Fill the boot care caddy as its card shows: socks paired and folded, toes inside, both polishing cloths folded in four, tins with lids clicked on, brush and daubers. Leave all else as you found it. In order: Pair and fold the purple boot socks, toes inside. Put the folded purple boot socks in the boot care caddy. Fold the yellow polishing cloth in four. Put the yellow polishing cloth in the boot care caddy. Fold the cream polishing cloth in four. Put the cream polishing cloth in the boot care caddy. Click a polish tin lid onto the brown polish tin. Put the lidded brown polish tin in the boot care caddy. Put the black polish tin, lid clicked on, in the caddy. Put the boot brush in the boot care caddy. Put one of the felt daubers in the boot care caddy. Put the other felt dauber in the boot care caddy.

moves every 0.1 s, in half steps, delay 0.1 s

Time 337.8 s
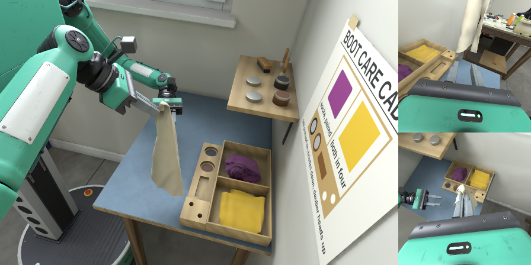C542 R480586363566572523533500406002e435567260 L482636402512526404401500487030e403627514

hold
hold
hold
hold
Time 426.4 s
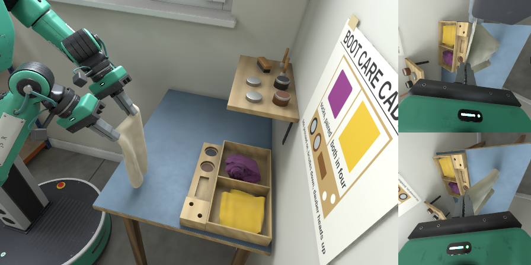C542 R454608362564576511423562517003e366636322 L459608386557579477423561518003e412626467

hold
hold
hold
hold
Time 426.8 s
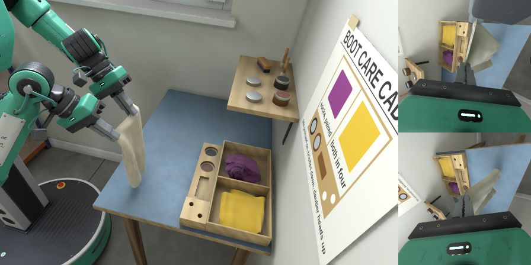C542 R454608362564576511423562517003e366636322 L459608386557579477423561518003e412626467

hold
hold
hold
hold
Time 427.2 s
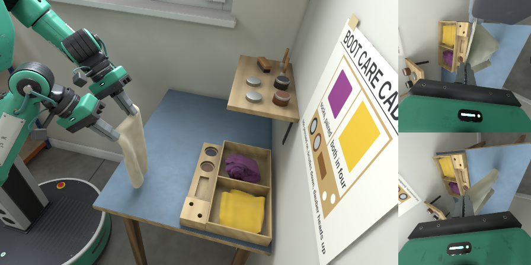C542 R454608362564576511423562517003e366636322 L459608386557579477423561518003e412626467

hold
hold
hold
hold
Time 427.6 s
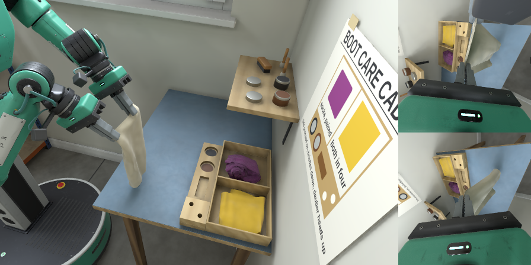C542 R454608362564576511423562517003e366636322 L459608386557579477423561518003e412626467

hold
hold
hold
hold
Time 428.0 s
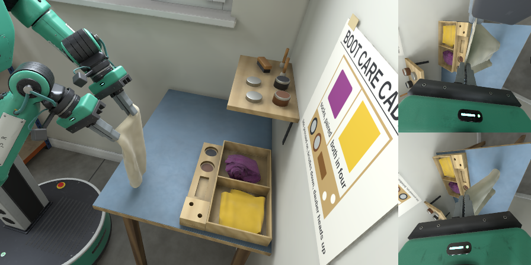C542 R454608362564576511423562517003e366636322 L459608386557579477423561518003e412626467

hold
hold
B501500500
B508500500
B519499501
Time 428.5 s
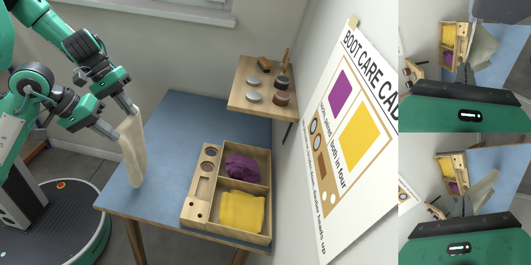C542 R454608362564576511423562517003e366636322 L459608386557579477423561518003e413626467

B530499501
B539498501
B546498501
B551498502
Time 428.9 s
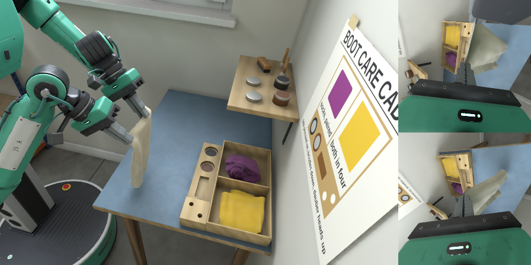C542 R466608359564576511423562517003e378636319 L471608383557579478423561518003e424626464

L495498502501498498500 B552498502
B549498501
B544499501
B536499501
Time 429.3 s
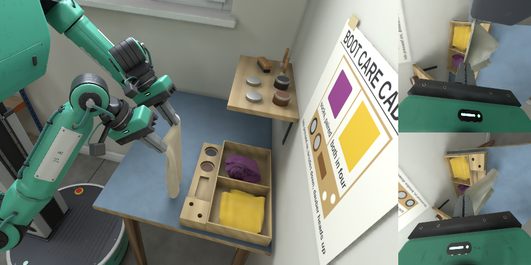C542 R488609354564576511423562516003e400636313 L493609378557579478423561518003e446626458

B527499501
B516499501
hold
hold
